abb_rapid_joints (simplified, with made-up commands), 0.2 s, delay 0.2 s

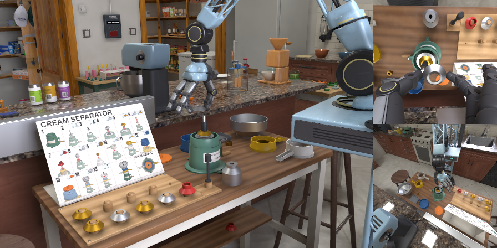R joints -7 23 7 118 -2 38 -62, 608 134 252, 1 3 -100, 23 97 3, 55, tips 0 -41 176, 30 114 166, 0 37 178, -30 113 165. Torso joints 563. Base. Camera -263 1158 573, 65 -71 -28, -74 -67 -3
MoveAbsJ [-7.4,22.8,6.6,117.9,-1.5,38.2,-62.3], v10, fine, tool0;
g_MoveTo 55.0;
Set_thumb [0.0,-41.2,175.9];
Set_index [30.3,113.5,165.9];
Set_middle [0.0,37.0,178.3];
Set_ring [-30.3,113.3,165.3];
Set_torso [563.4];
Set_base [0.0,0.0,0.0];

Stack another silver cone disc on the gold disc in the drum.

MoveAbsJ [-3.8,24.3,6.8,119.3,-2.1,35.7,-68.2], v80, fine, tool0;
g_MoveTo 39.9;
Set_thumb [0.0,-39.8,175.6];
Set_index [30.3,113.8,165.8];
Set_middle [0.0,33.8,177.9];
Set_ring [-30.3,113.0,165.5];
Set_base [-0.2,0.0,0.0];
